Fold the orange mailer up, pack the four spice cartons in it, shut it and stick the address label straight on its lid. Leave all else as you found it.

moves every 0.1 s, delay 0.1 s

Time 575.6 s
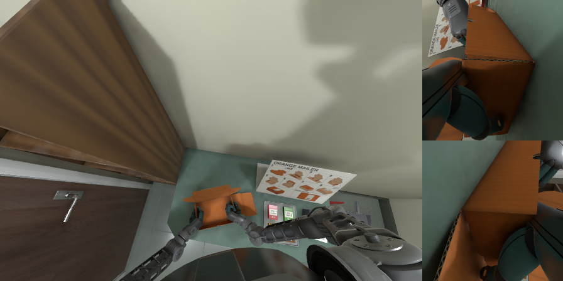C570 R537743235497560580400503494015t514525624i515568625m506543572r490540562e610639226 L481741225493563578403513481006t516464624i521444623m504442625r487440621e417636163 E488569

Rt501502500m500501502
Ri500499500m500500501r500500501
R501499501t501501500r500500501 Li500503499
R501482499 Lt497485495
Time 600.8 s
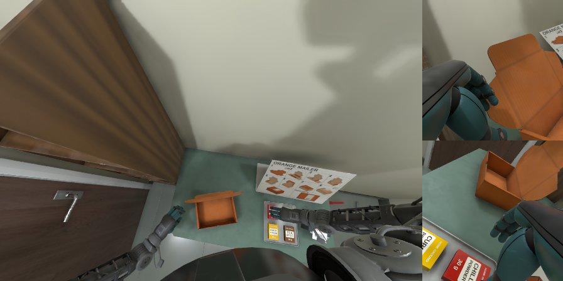C570 R601722222500600500401500513072t515503624i521591625m504590625r487591622e648589237 L464708223550578538471556423036t515479625i521428625m504427625r487427622e385612172 E488569

L496497505492489488500
L496497506492489488500
L496497505492489487500
L496497504492489487500
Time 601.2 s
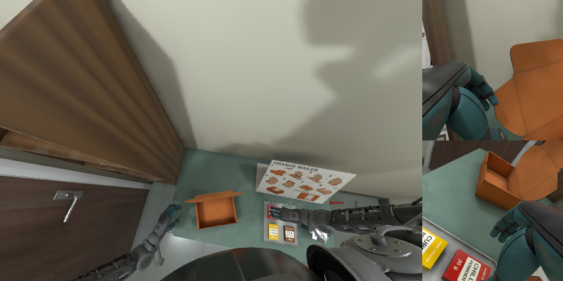C570 R601722222500600500401500513072t515503624i521591625m504590625r487591622e648589237 L462707225557573537495549413036t515479625i521428625m504427625r487427622e385612171 E488569

L496497505492488488500
L496497506492488488500
L496497505492489487500
L496496505492489487500
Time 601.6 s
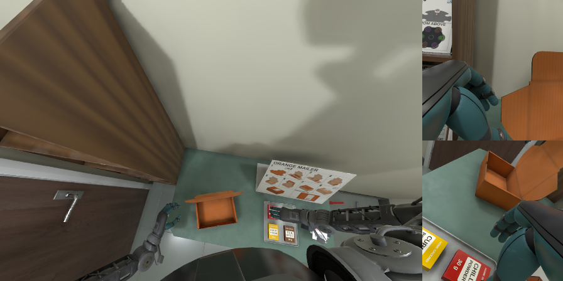C570 R601722222500600500401500513072t515503624i521591625m504590625r487591622e648589237 L461705228564566540519537409036t515479625i521428625m504427625r487427622e385612170 E488569

L496496505491489488500
L496497504491489488500e499499502
L496497504492489488500
L496497505492489487500
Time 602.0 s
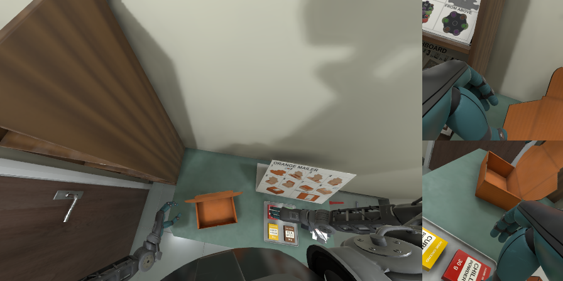C570 R601722222500600500401500513072t515503624i521591625m504590625r487591622e648589237 L459703230569558543539520410036t515479625i521428625m504427625r487427622e385612170 E488569

L496498505492489487500
L497498504493490490500
L499498502496494495500
hold
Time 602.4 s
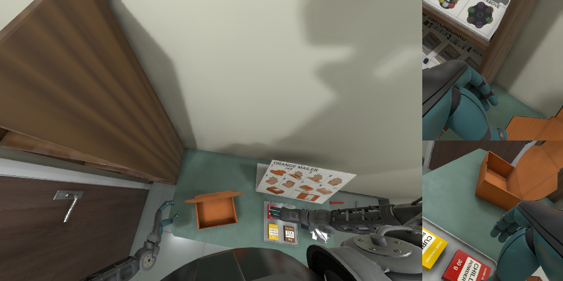C570 R601722222500600500401500513072t515503624i521591625m504590625r487591622e648589237 L458702232572551548555502416036t515479625i521428625m504427625r487427622e385612169 E488569

L499500500500500500500
hold
hold
hold
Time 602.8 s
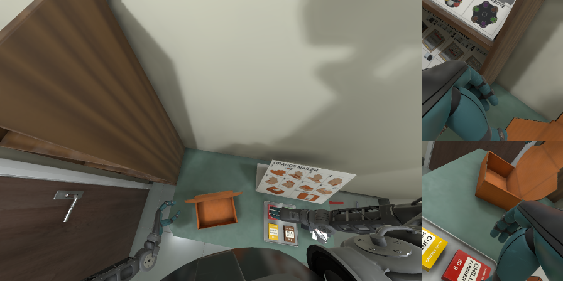C570 R601722222500600500401500513072t515503624i521591625m504590625r487591622e648589237 L458702232572550549556500417036t515479625i521428625m504427625r487427622e385611169 E488569

hold
L501499501
hold
L500500501
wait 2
R500518499
R500536499
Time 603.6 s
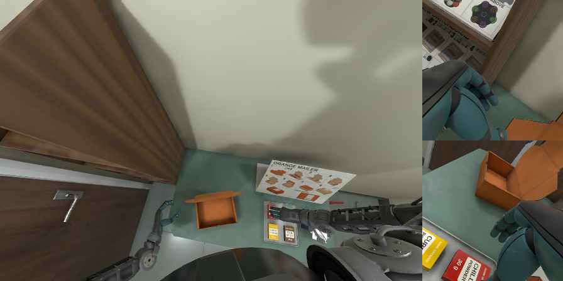C570 R601722222500600500401500513072t515503624i521591625m504590625r487591622e648589237 L458702232572550549556500417036t515479625i521428625m504427625r487427622e385611169 E488569

R499543498
R500540499
R501530499
R500519500
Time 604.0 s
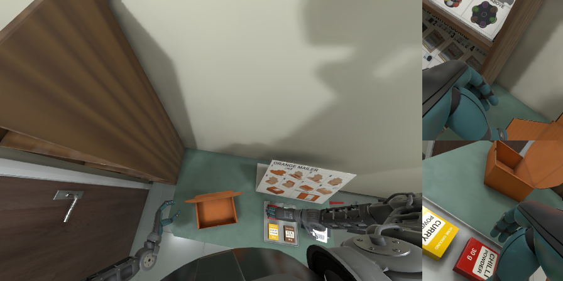C570 R601739222500600500401500513072t515503624i521591625m504590625r487591622e642604237 L458702232572550549556500417036t515479625i521428625m504427625r487427622e385611169 E488569

R501509500
hold
R500500500
Rt500506500i500494500m500494500r500494500
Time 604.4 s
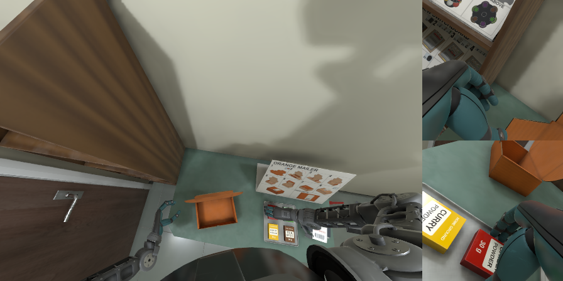C570 R601744222500600500401500513072t515503624i521591625m504590625r487591622e639609237 L458702232572550549556500417036t515479625i521428625m504427625r487427622e385611169 E488569

Rt500512500i500488500m500488500r500488500
R500500500500499500500t500512500i500488500m500488500r500488500
Rt500511500i500489500m500489500r500489500
Rt500503500i500499500m500501500r500496500
